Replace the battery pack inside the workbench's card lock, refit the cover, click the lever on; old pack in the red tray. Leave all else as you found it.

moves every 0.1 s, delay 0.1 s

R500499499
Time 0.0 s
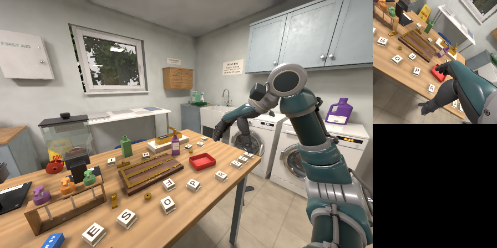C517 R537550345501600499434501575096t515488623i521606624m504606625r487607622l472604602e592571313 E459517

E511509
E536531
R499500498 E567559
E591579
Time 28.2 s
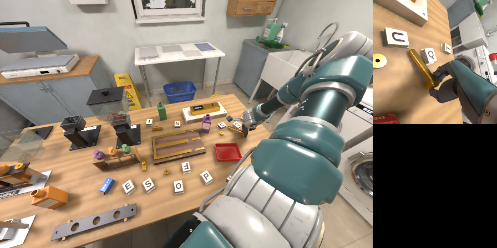C547 R588656369516597482536511593012t513533624i523565626m506557623r490543556l478542551e581533317 E459547

Rt505520493i498480493m500501501
Rt506521492i498479492
Rt503511497i499489497
R499498498t499500500i498500500m500499499
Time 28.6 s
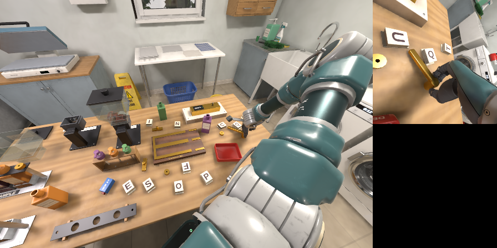C547 R588656369516597482536512593014t513532624i524565626m506557624r490543556l478542551e581533317 E459547

Rt499499500i499501500m500500499
Rt500499500i499502500m500501500
R500499499t500499500i499502500m500503500
Rt500498499i499503499m500504500
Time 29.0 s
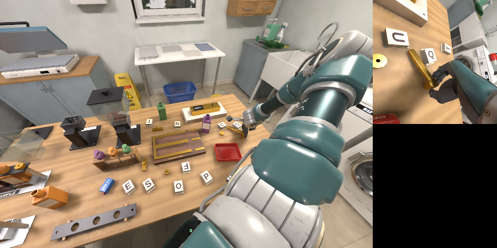C547 R588655369516597482536512593018t512530624i522568626m506559623r490543556l478542551e581533317 E459547

R500492499t501491500i500507499m500510501r500498504l500499503
R499481498t502486500i501511499m500516501
R499470498t502483501i501515500m501520502r500498507l501498506
R499462499t501482500i501516500m501520501r500500504l500499503
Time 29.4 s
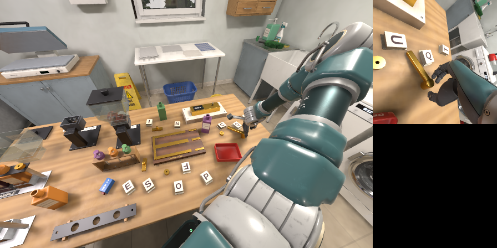C547 R588647369516597482536511593048t514516624i523581626m506577625r490541561l478540555e579526315 E459547

R499463499t501482500i501517500m501520501r500500504l500500503
R500469499t501481500i501517500m500519500r500500502l500500502
R500481498t501485500i500511500m500515500r500500502
R500491499t500491500i500506500r500500502
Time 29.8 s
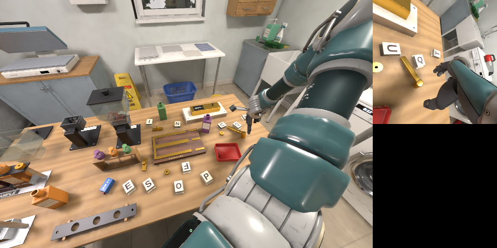C547 R588636369516597482536511593088t515496625i524600626m506598625r490541564l478540558e572515313 E459547

Rl500500501
Rr500499501
Rr500499501
Rl501499501
hold
Re507504498
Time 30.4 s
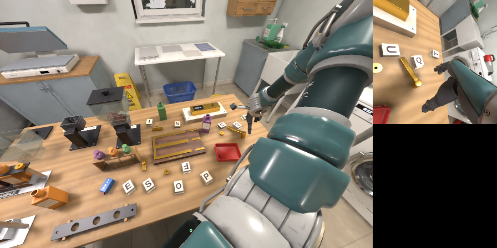C547 R588636369516597482536511593094t515492624i524601626m507601625r490540566l479539559e572515313 E459547

R500499498e517508492
Re523511488
Re524513488
Re523514488
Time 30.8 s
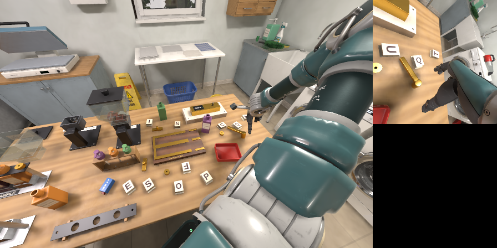C547 R588636369516597482536511593094t515492624i524601626m507601625r490540566l479539559e579518308 E459547

Re523516488
R499499499e522517487
Re520517488
Re518517489
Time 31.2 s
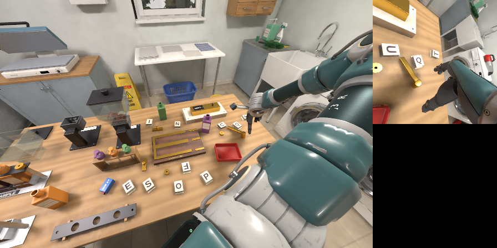C547 R588636369515597482536511593094t515492624i524601626m507601625r490540566l479539559e588523303 E459547

Re518519489
R499499499500500499500e517519489
Re516520490
Re514518490
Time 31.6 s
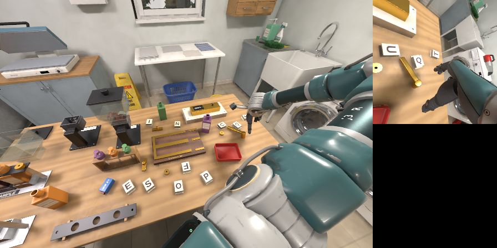C547 R588636369516597482536511593094t515492624i524601626m507601625r490540566l479539559e595530298 E459547

R499499499e513520491
Re512520491
Re511521492
hold
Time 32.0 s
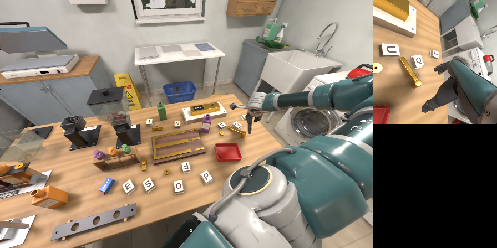C547 R588636369516597482536511593094t515492624i524601626m507601625r490540566l479539559e601538293 E459547

Re504508497
hold
hold
hold
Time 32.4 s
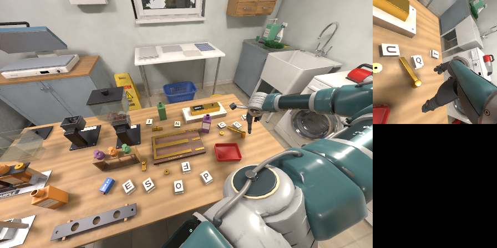C547 R588636369516597482536511593094t515492624i524601626m507601625r490540566l479539559e602539292 E459547

R488498509500497501500
R477496519501493503500
R466495528502490504500
R461495533503489504500
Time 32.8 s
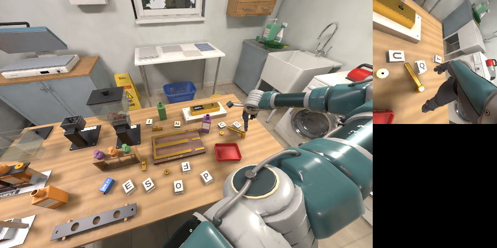C547 R578634378514598485526511596094t515492624i524601626m507601625r490540566l479539559e600542296 E459547

R457495535503488505500
R457494535504487505500
R457494535504487505500
R457494534503487505500
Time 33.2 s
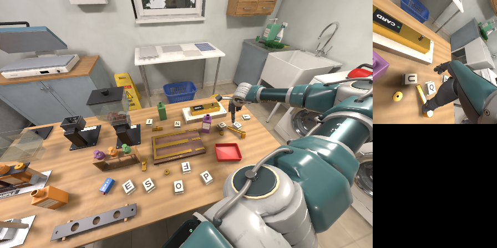C547 R562632391510599492510507599094t515492624i524601626m507601625r490540566l479539559e596550306 E459547

R458494535503487505500
R458494535503487505500
R458494534504488505500
R458494534504488505500
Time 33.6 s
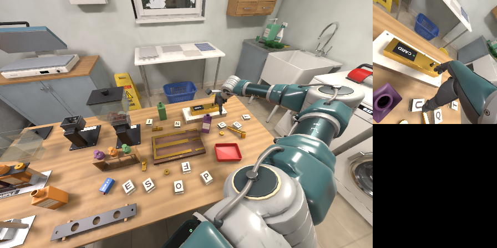C547 R544630406505600497491503600094t515492624i524601626m507601625r490540566l479539559e589561315 E459547

R459494533503488505500
R462496531503488504500
R471503523503491503500e476515518
R482510513502495502500
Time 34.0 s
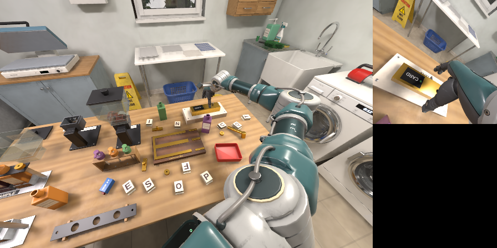C547 R529629420499600502474498597094t515492624i524601626m507601625r490540566l479539559e579570324 E459547

R493508504501498502500
hold
R501499498501500500500
hold
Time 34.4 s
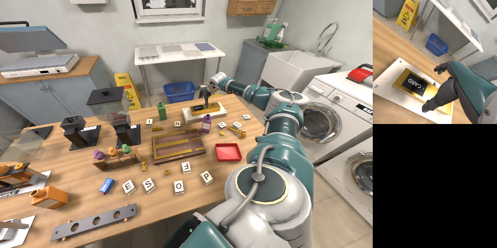C547 R528631421498600502473497596094t515492624i524601626m507601625r490540566l479539559e577571326 E459547

hold
R501514497498501499500t500502500i500498500m500497500
R503527497497501498500t500508500i500493500m500492500
R503532497t500511500i500489500m500488500
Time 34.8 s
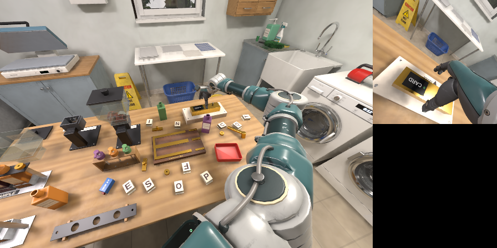C547 R528638421500600500474500597084t515497625i524596626m506596625r490540566l479539559e575572326 E459547

R501526497t500511500i500490500m500488500
R500516497t500510500i500491500m500488500
Rt500511500i500490500m500488500
Rt500510500i500491500m500489500
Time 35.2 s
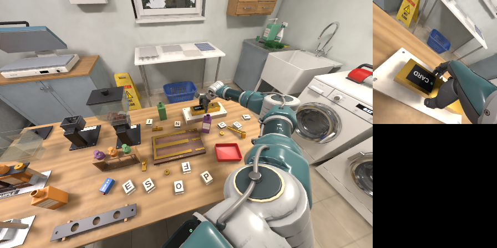C547 R529644421500600500474500597060t515509625i524585626m506583625r490540566l479539559e574575327 E459547

Rt500499500i500490500m500495500
Rt500503499i500500499m500497499
Rt501517498i499496499m500492498r500500498l500500498
R500497498t502532494i499492498m499487496r500500497
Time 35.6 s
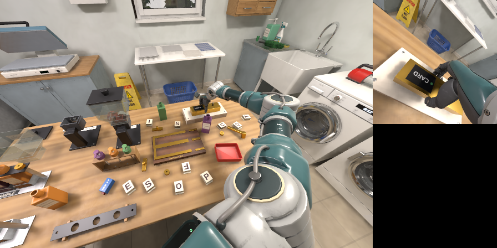C547 R529644421500600500474500597055t515510624i524580625m507579625r490540566l479539559e574575327 E459547

R500491498t502533494i499487498m499485496l501500497
R500483499t503534492i499483497m499481495r500500497
R499470499m500480494r500500497l501501497
R501460498500501500500t503534492m500481495
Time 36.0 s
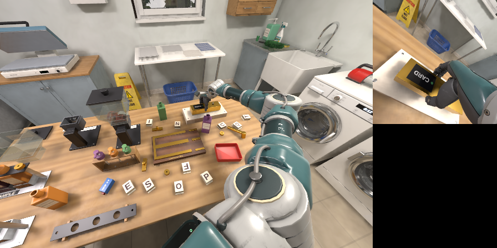C547 R528638421500600500474500597052t515512624i523579625m506579625r490540562l479539556e575573326 E459547

R508452494500504500500r500500497l500500498
R517453489500508500500t502534492r500500497l500500498
R529468482501514499500
R537486477501517499500
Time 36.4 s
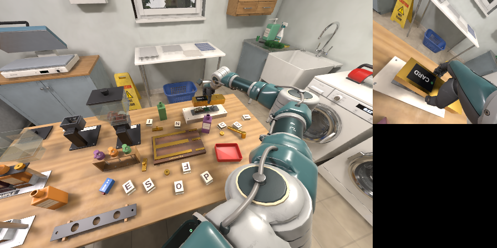C547 R535622417500600500485500599052t515512624i524579625m507579625r490540559l479540553e583566321 E459547

R541499475500519499500r500501498l500501498
R542504475500519500500
R541506475500519500500
R541506475500519499500m499480494r499501499l500501499
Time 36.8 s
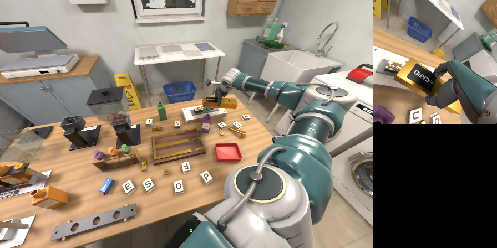C547 R552624407500600500512500599052t515512624i524579625m507579625r491541557l479541551e592558312 E459547

R541506475500519499500
R541506475500519499500
R541506475501519500500t501534492r500502499e511486482
R541505475501518500500e510489483
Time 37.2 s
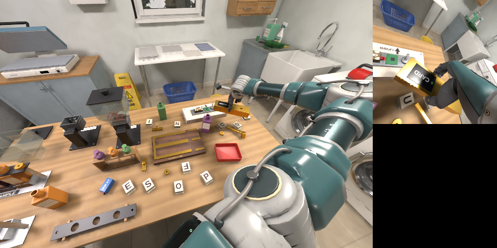C547 R571628396500600500541500591052t515512624i524579625m507579625r490542556l478542551e597550304 E459547

R541505475500518499500
R541506475500519499500
R540507475500519499500
R541506475500519500500
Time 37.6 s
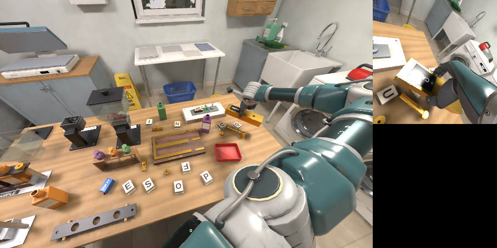C547 R586631388500600500561500579052t515512624i524579625m507579625r490543556l478542551e600546298 E459547

R541505475500519500500
R541505475500519499500e504495490
R540506475500518499500e503498493
R540508476500518499500e502497494
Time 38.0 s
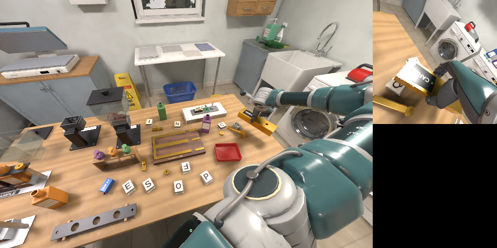C547 R603634378500600500580500560052t515512624i524579625m507579625r490543556l478542551e602542293 E459547

R537518478500517499500e500502501
R531528481500515499500e498509509
R519535487500509500500e496514515
R508536494500504500500e494515518
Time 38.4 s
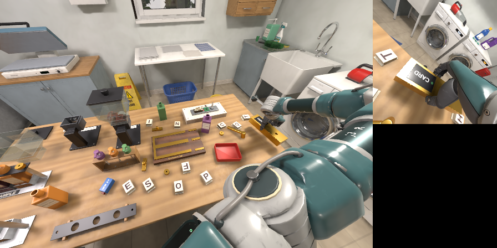C547 R617647370499600500591500542052t515512624i524579625m507579625r490543556l478542551e601544295 E459547

R501528498e494514517
R499518499e496512512
R499507498
hold
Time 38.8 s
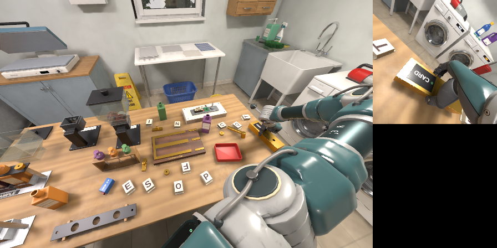C547 R617654370500600500591500541052t515512624i524579625m507579625r490543556l478542551e600548298 E459547

hold
hold
Rt502526495i499488498m499485496
Rt500509499i500496500m500495499
Rt500499500i500501500m500501500
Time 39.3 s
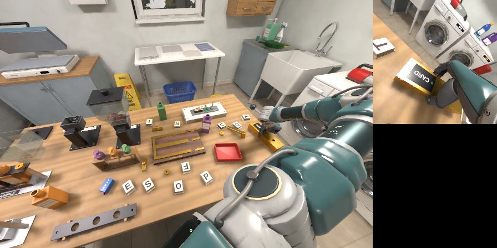C547 R617654370500600500591500541052t515512624i524579625m506579625r490543556l478542551e600548299 E459547

R499498499t500499500
Rt500499500i500502500m500502500
R499496499t500499500i500502500m500502500
R499484499t500495500i500506500m500506500r500499501l500499501
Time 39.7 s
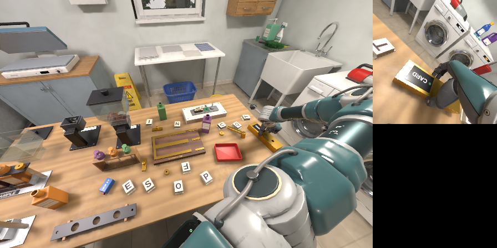C547 R617653370500600500591500541058t515509624i524582625m507582626r490543556l478542551e600548299 E459547

R497471500500499500500t500491500i500511500m500510500r500499502
R489460504500496500500m500510500r500498506l500499504
R478459510500491500500r500499504l500499504
R466470516500486500500t500499500r500497505l501499506
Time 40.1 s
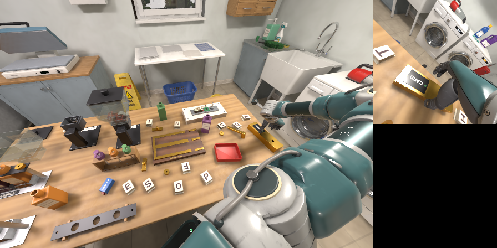C547 R614641372500600500589500545075t515501624i524592625m507591626r490541559l478540553e602542293 E459547

R457483520500483500500r500498503
R452491522500481500500r500499503l501499504e498510509
R452493522500481501500r500500502l500500502
R452493522500481501500
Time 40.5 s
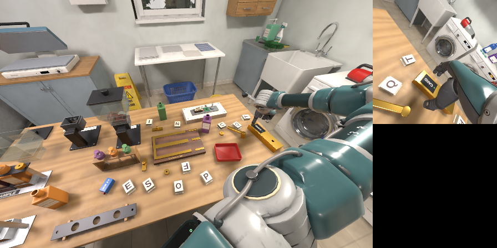C547 R595633381500600500573500568077t515501624i524592625m507593626r490539564l479539559e601544295 E459547

R453493522500481501500r500501501l500500501
R452493522501481500500r500501501
R453493522501481500500r500501501
R453493521500481501500
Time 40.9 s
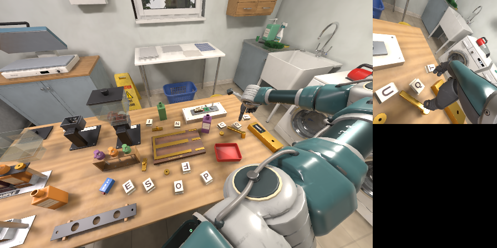C547 R575630391500600501552499585077t515501624i524592625m507593626r490540565l479539560e599548301 E459547

R454493521500481501500r500500501
R453492521501481501500
R453492521501481501500
R453492521500481501500
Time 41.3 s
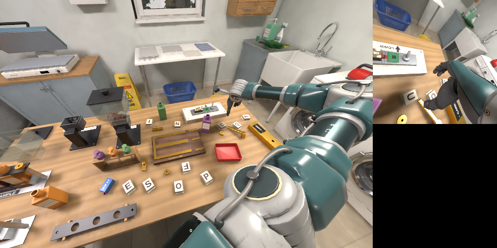C547 R558628399499600501530499595077t515501624i524592625m507593626r490540566l479539560e594554309 E459547

R453493521500481500500
R453493521501481500500
R454493521501481501500
R454492521500481501500
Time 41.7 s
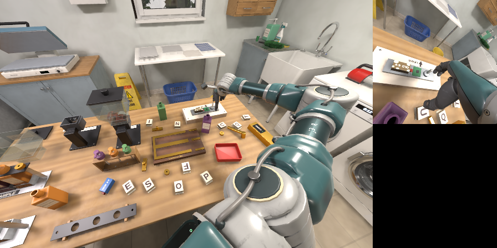C547 R539625408499600502503498600077t515501624i524592625m507593626r490540566l479539560e587563318 E459547

R455494520500481501500
R460506517501483500500
R468520513501487500500e475515518
R482527506501493500500
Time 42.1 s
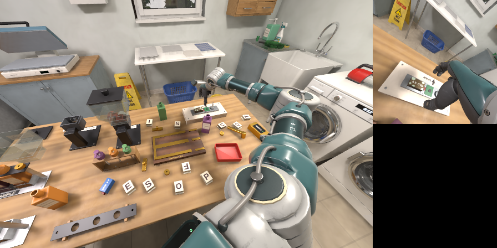C547 R520627417499600502477498597077t515501624i524592625m507593626r490540566l479539560e577570326 E459547

R494524501
R501516497
R501506498500500501500
hold
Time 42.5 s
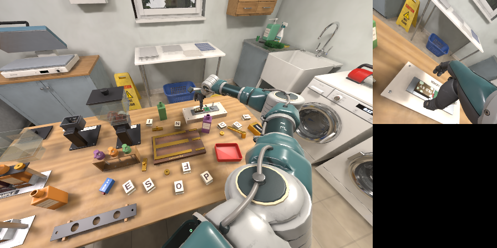C547 R519633418498600502475497597077t515501624i524592625m507593626r490540566l479539560e575572327 E459547

R499499498
R499501498t500503500i500497500m500498500
R499511498499500499500t500508500i500491500m500492500
R499522498t500512500i500487500m500488500
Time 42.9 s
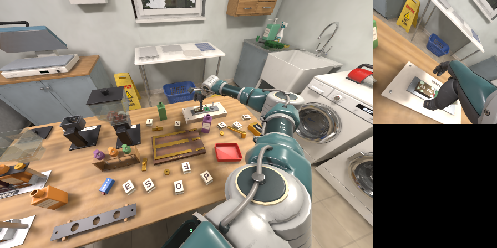C547 R519635418498600502474498597071t515504624i524589625m507590626r490540566l479539560e574573327 E459547

R499527498499500498500t500511500i500487500m500488500
R500523498499500498500t500511500i500488500m500488500
R500514498499500499500t500510500i500488500m500487500
Rt500509500i500488500m500487500
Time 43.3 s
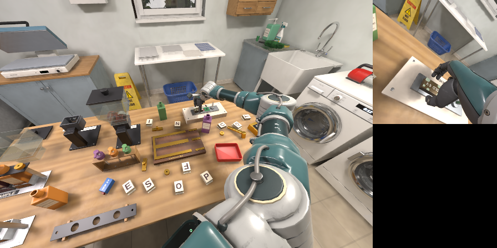C547 R519645418500600500474500597042t515517625i524573625m507575626r490540566l479539560e572576328 E459547

Rt500509500i500488500m500487500
Rt500510500i500495500m500494500
Rt500505500i500499500m500498499
Rt501511497i499494498m499494497r500500499l500500499
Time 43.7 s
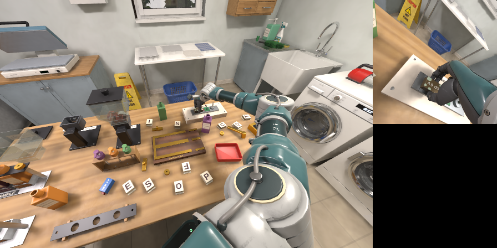C547 R519645418500600500474500597028t515523625i524566626m507566626r490540566l479539560e572576328 E459547

R499498498t503522493i498488496m499488494r500500497l501500497
R499491498t504530488i497483494m499483492
R499481499t503530489m499484493r500500497
R500466499t503531488i498482494m499482493r500500497l501500497
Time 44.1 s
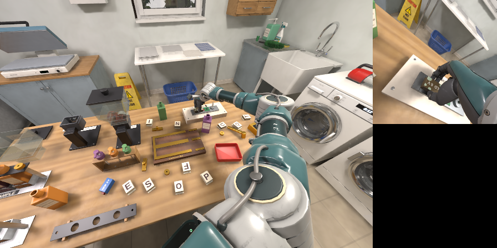C547 R518642418500600500474500597025t515525624i523565625m506565625r490540563l479539557e572575328 E459547

R500455498t503531489r500500497
R502446495500502500500r500500497
R503445491500505500500r500500497l500500498
R508455482501511500500
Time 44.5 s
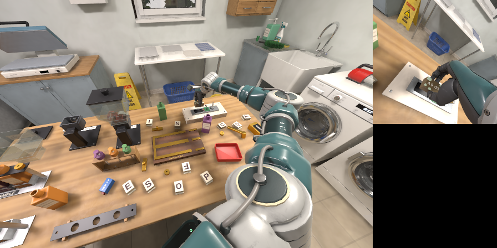C547 R519622416500600500477500597025t515524624i525564625m506564625r491540560l479539554e576569326 E459547

R511471473501517499500
R514486468500520499500t503532488m499484493r499501498l500501498
R514494468500520500500
R514498468500520500500
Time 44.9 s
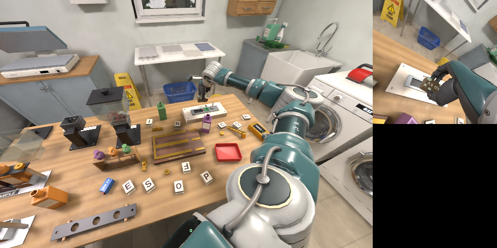C547 R524614406500600500499500600025t515524624i525564625m506564625r490540558l479540552e584564321 E459547

R513498467500520499500
R513499467500520499500r500502499l500501499
R513499467500519499500
R514498467500519500500
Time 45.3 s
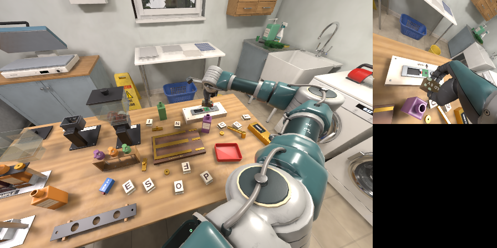C547 R529615393500600500527500596025t515524624i525564625m506564625r490541557l478541551e588561316 E459547

R514498467500520500500
R514499467500520499500
R513499468500520499500
R513498468500519500500
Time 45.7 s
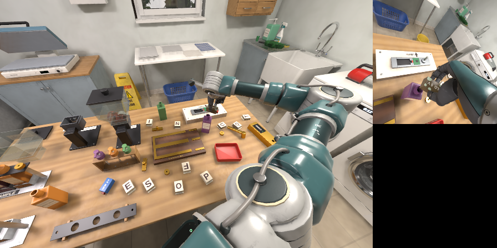C547 R535614380500600500553500585025t515524624i525564625m506564625r490542556l478541551e591558313 E459547

R513498467500519500500
R514498467500520499500
R514499467500520499500
R514499468500519500500
